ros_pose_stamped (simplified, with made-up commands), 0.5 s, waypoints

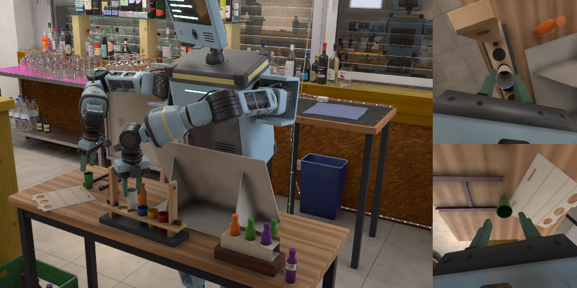R 302 -449 97, 5 -21 -98, 97 23 0, 58. L 473 -77 131, -8 -12 -99, -86 52 0, 36. Base. Camera 1643 918 791, -83 -47 -31, -50 87 1
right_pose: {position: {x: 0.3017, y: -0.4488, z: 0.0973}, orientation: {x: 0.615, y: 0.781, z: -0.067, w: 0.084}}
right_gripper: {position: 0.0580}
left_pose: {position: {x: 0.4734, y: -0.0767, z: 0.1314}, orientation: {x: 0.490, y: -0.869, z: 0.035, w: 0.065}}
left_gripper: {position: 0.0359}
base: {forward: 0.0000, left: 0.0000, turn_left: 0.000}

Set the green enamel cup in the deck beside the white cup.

right_pose: {position: {x: 0.3022, y: -0.4482, z: 0.0583}, orientation: {x: 0.615, y: 0.781, z: -0.067, w: 0.084}}
left_pose: {position: {x: 0.4733, y: -0.0764, z: 0.1313}, orientation: {x: 0.490, y: -0.869, z: 0.035, w: 0.065}}
left_gripper: {position: 0.0000}
base: {forward: 0.0000, left: 0.0002, turn_left: 0.000}
